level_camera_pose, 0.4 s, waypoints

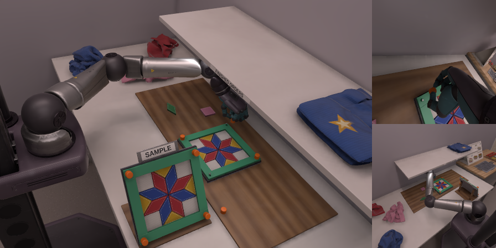R 233 784 981, 0 100 0, 92 0 -39, 5, tips 18 32 107, 18 60 109, 6 45 63, -10 43 56, -22 42 51. Base. Camera 851, 4 64 77, 100 -7 0
R558696495500600500592500461005t500500500i500500500m500500500r500500500l500500500 B500500500

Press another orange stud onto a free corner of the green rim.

R553696499500600500593500462000t501513493i503487492r500499500l501498501
